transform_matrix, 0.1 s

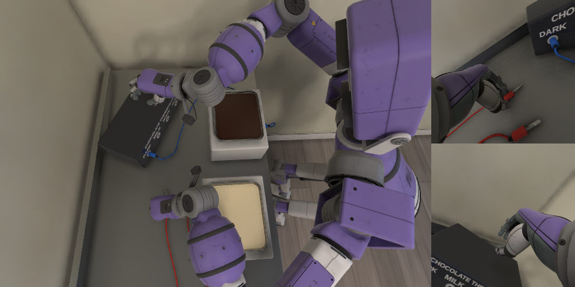R 670 56 198, 50 1 -86, 86 2 50, 24, tips 15 28 124, 24 66 126, 6 66 125, -10 40 66. L 522 297 15, 2 -4 -100, -90 -44 0, 10, tips 15 -31 124, 24 -60 125, 6 -53 125, -10 -40 66. Base. Camera 373 335 749, 10 -36 -93, -94 -33 3
right matrix: -0.020 0.864 0.503 0.670 1.000 0.017 0.010 0.056 0.000 0.503 -0.864 0.198; gripper: 0.024; thumb: 0.015 0.028 0.124; index: 0.024 0.066 0.126; middle: 0.006 0.066 0.125; ring: -0.010 0.040 0.066
left matrix: 0.442 -0.897 0.023 0.522 -0.896 -0.443 -0.044 0.297 0.050 -0.001 -0.999 0.015; gripper: 0.010; thumb: 0.015 -0.031 0.124; index: 0.024 -0.060 0.125; middle: 0.006 -0.053 0.125; ring: -0.010 -0.040 0.066
base: 0.000 0.000 0.000

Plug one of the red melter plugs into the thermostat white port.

right thumb: 0.015 0.027 0.124; ring: -0.010 0.041 0.066
left matrix: 0.441 -0.897 0.023 0.522 -0.896 -0.442 -0.045 0.296 0.050 0.000 -0.999 0.014; gripper: 0.007; thumb: 0.015 -0.033 0.124; index: 0.024 -0.059 0.125; middle: 0.006 -0.048 0.125
